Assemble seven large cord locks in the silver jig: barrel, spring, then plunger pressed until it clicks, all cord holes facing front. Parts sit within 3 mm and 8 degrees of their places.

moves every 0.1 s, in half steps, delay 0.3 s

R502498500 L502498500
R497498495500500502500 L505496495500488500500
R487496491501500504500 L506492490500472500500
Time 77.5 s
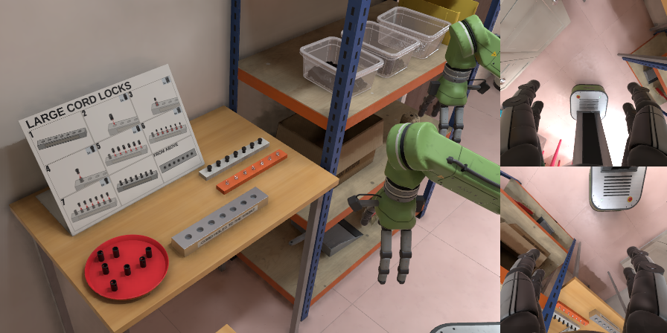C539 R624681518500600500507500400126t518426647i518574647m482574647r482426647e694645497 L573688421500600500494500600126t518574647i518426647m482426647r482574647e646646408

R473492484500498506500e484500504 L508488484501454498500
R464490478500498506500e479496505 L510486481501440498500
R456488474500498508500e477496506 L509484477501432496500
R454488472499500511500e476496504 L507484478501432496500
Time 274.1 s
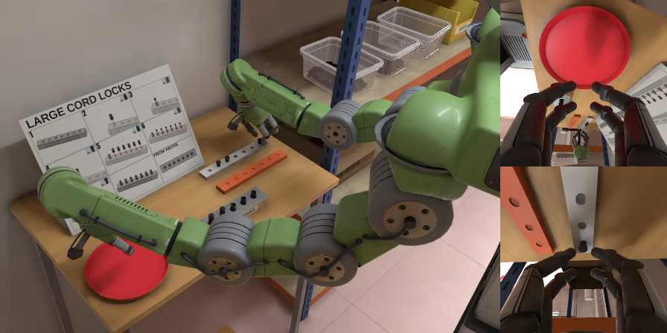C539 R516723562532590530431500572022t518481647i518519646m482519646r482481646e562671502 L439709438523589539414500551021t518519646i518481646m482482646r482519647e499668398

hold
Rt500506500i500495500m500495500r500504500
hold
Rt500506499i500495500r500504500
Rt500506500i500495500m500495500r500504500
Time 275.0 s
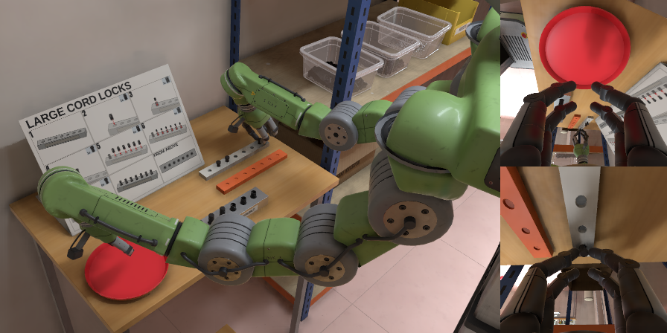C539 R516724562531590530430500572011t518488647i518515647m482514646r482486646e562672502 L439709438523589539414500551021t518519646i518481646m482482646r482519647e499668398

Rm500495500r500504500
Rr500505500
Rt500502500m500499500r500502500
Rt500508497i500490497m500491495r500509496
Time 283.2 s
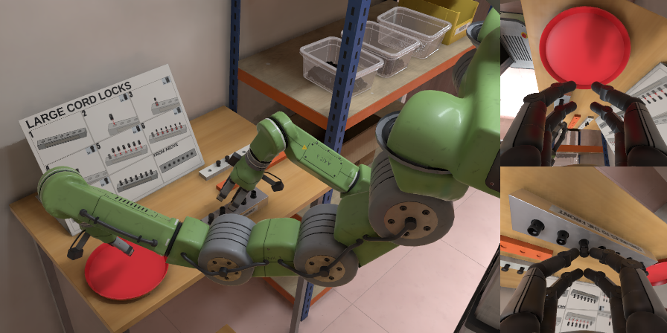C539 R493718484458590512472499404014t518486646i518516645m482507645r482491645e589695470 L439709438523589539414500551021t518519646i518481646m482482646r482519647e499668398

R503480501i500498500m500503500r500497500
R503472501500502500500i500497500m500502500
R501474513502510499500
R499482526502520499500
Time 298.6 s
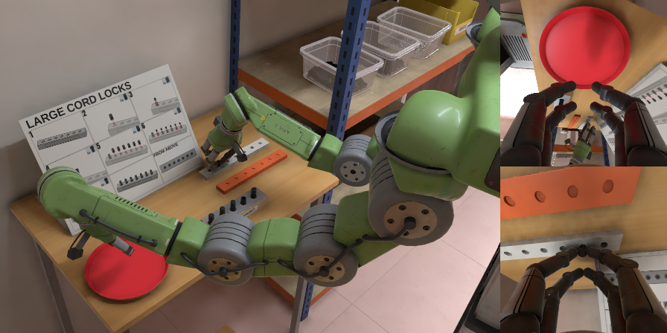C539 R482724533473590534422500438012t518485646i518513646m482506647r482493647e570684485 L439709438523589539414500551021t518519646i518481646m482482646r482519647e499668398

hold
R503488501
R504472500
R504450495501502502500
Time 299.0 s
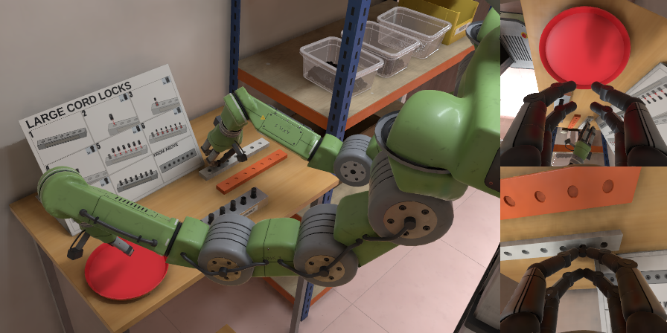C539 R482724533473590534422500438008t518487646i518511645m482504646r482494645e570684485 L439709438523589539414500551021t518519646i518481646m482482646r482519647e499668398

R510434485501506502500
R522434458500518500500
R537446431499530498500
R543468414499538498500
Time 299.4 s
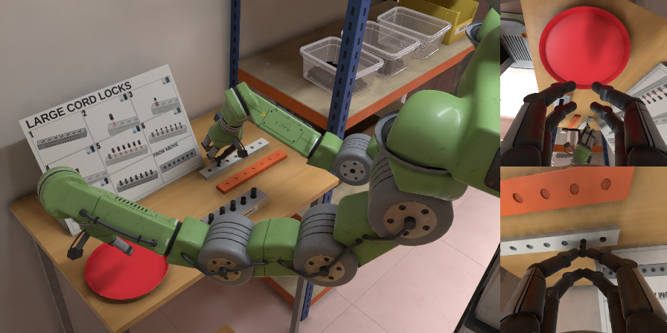C539 R482719533473590534422500438008t518487646i518511645m482504646r482494645e569684485 L439709438523589539414500551021t518519646i518481646m482482646r482519647e499668398

R547488404499540498500
R549500403499542498500
R548500406499542498500
R545500410499540498500
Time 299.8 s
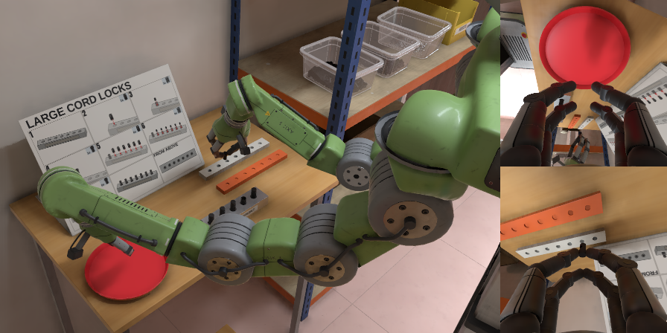C539 R489708521479590539412499453008t518487646i518511645m482504646r482494645e570684479 L439709438523589539414500551021t518519646i518481646m482482646r482519647e499668398

R542502416499534498500
R531512441499526498500
R518522467501516497500
R509518488
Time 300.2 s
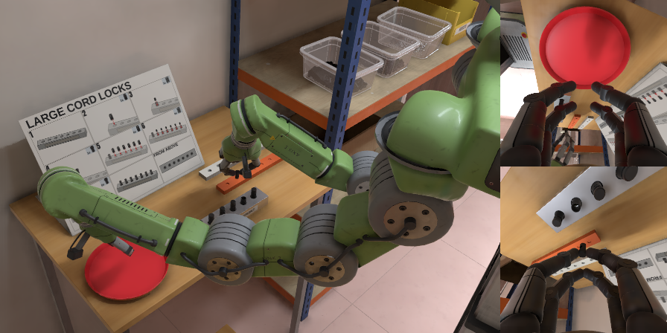C539 R498708501491590543402499480008t518487646i518511645m482504646r482494645e574685470 L439709438523589539414500551021t518519646i518481646m482482646r482519647e499668398

R505508497
hold
hold
hold
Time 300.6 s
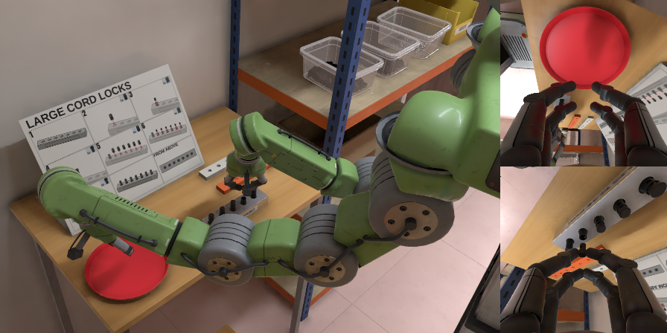C539 R503711493497590544400500492008t518487646i518511645m482504646r482494645e576686466 L439709438523589539414500551021t518519646i518481646m482482646r482519647e499668398

R502508496498494501500
R501518497498488501500
R501522497500490500500
R502520499
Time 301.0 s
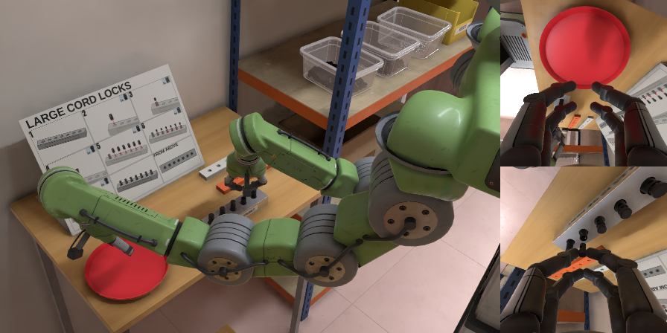C539 R503711493497590544400500492008t518487646i518511645m482504646r482494645e576686466 L439709438523589539414500551021t518519646i518481646m482482646r482519647e499668398

R502514499
hold
R503498501
hold
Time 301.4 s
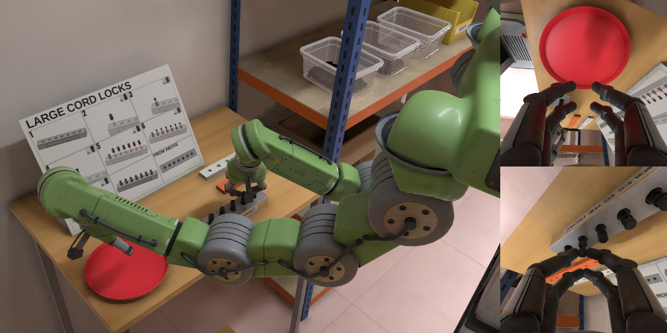C539 R502716492495590543401501487008t518487646i518511645m482504646r482494645e577688466 L439709438523589539414500551021t518519646i518481646m482482646r482519647e499668398

hold
R503504501
R503510501
R503512501
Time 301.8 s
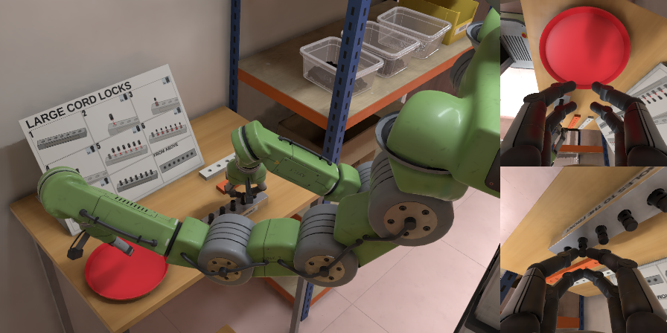C539 R502716492495590543401500487008t518487646i518511645m482504646r482494645e578689466 L439709438523589539414500551021t518519646i518481646m482482646r482519647e499668398

R503508501
R504506500
hold
R503496501
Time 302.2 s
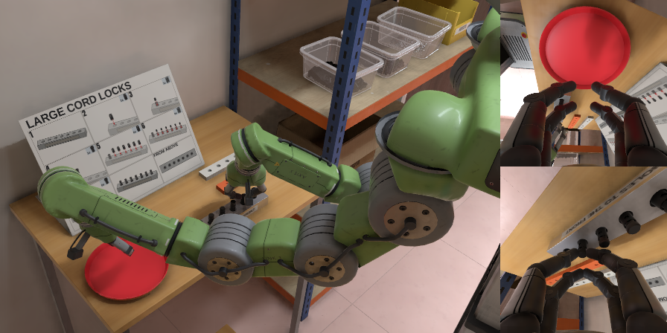C539 R502718492494590543401500487008t518487646i518511645m482504646r482494645e578689466 L439709438523589539414500551021t518519646i518481646m482482646r482519647e499668398

R503488501
R503488501
hold
hold
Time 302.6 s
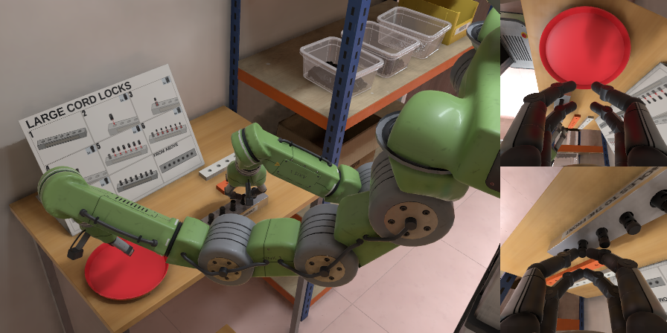C539 R502718492495590543401500487008t518487646i518511645m482504646r482494645e578689466 L439709438523589539414500551021t518519646i518481646m482482646r482519647e499668398

hold
hold
R503502501t500508497i500489496m500488494r500511495
R503506501t499500500i500499500m500499500r500501500
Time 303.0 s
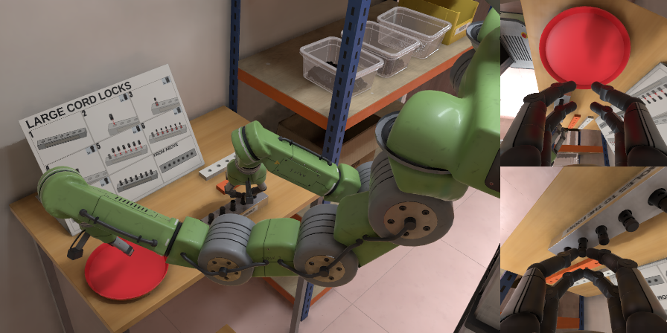C539 R502717492495590543401500487008t518487646i518511645m482504646r482494645e578689466 L439709438523589539414500551021t518519646i518481646m482482646r482519647e499668398

Rt500499500i500501500m500501500r500499500
Rt500499500i500501500m500501500r500499500
Rt501498499i500502499m500502499r500498499
Rt500498499i500502499m500502499r500498499
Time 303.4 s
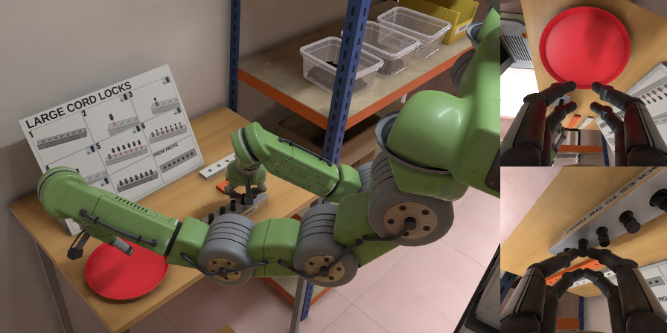C539 R503718492495590543401501487011t518485646i518512646m482505647r482493646e578689466 L439709438523589539414500551021t518519646i518481646m482482646r482519647e499668398

Rt500494500i500506500m500509500r500491500
Rt500496501i500505501m500512501r500491501
R503496501t500499501
R503490501r500496501
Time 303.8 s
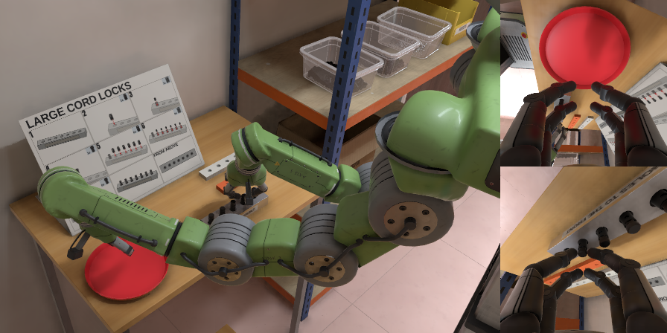C539 R503718492495590543401500487015t518483646i518514645m482508646r482490645e578689466 L439709438523589539414500551021t518519646i518481646m482482646r482519647e499668398

R503480501
R503470498
R506450494500496500500
R508436486500490500500
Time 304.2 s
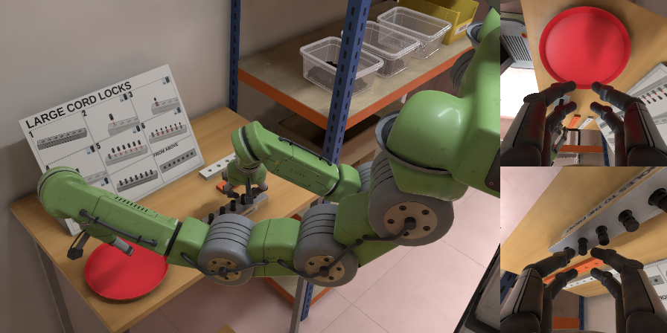C539 R502716492494590543401500487022t518481647i518518646m482518647r482482646e578689466 L439709438523589539414500551021t518519646i518481646m482482646r482519647e499668398

R513440470498478501500
R518458455497466499500
R521478447496460498500
R521492444496460498500
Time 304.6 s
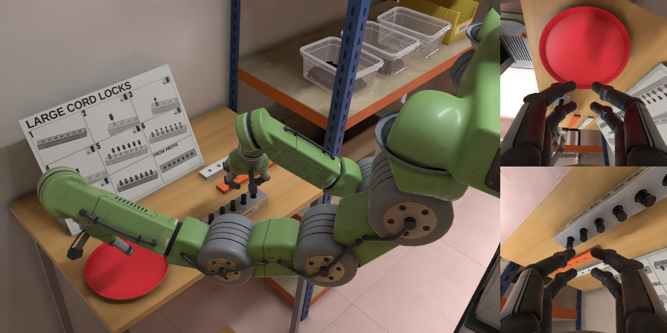C539 R503706490492590543402500481022t518481647i518518646m482519647r482481647e577686466 L439709438523589539414500551021t518519646i518481646m482482646r482519647e499668398

R521500444496460498500
R520500445497460499500
R520500450497464499500
R520502454498468497500
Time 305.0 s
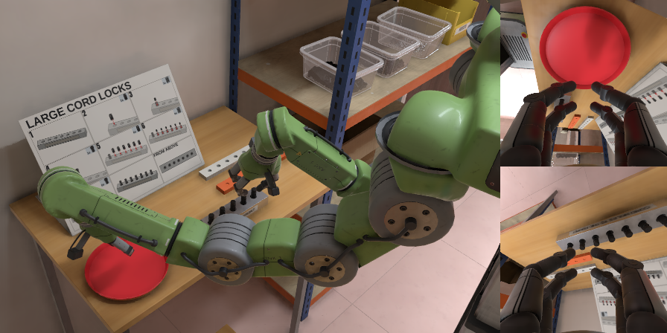C539 R507702479481591537411500454022t518481647i518518646m482519647r482481647e583685463 L439709438523589539414500551021t518519646i518481646m482482646r482519647e499668398

R515512466498476497500
R509520479497484499500
R504516491
hold
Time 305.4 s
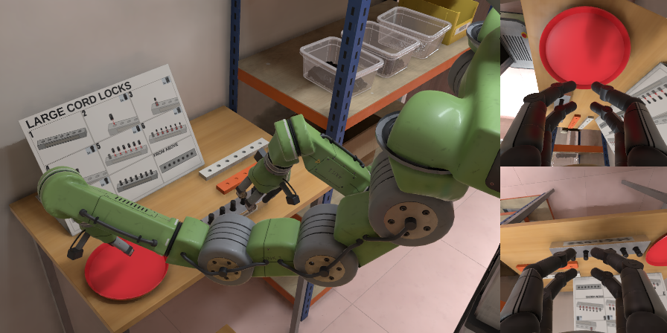C539 R510702468474592530425500434022t518481647i518518646m482519647r482481647e589688461 L439709438523589539414500551021t518519646i518481646m482482646r482519647e499668398

hold
hold
hold
hold
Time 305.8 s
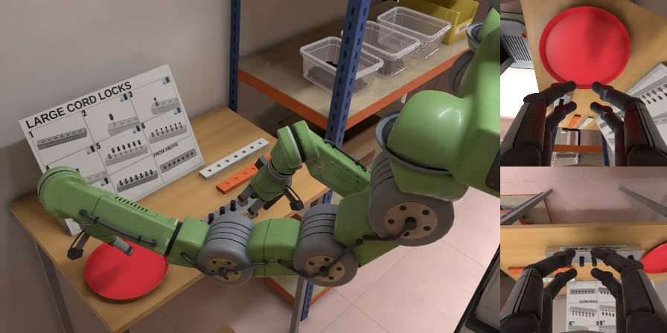C539 R511705466473592528429500430022t518481647i518518646m482519647r482481647e591690461 L439709438523589539414500551021t518519646i518481646m482482646r482519647e499668398

hold
R503498501
hold
hold
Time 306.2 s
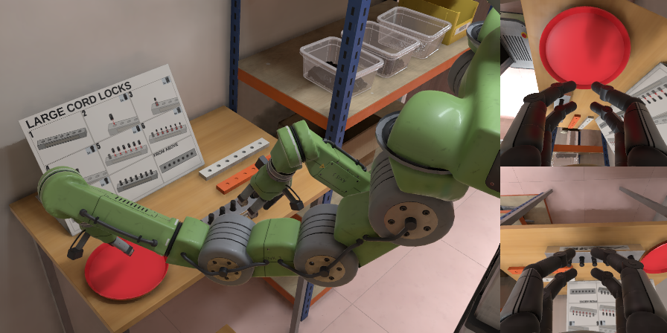C539 R511705467473592528428500430022t518481647i518518646m482519647r482481647e591690461 L439709438523589539414500551021t518519646i518481646m482482646r482519647e499668398

hold
hold
hold
hold
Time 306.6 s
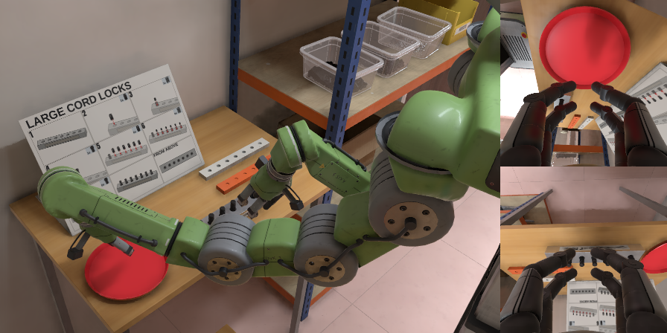C539 R511705467473592528428500430022t518481647i518518646m482519647r482481647e591690461 L439709438523589539414500551021t518519646i518481646m482482646r482519647e499668398

done
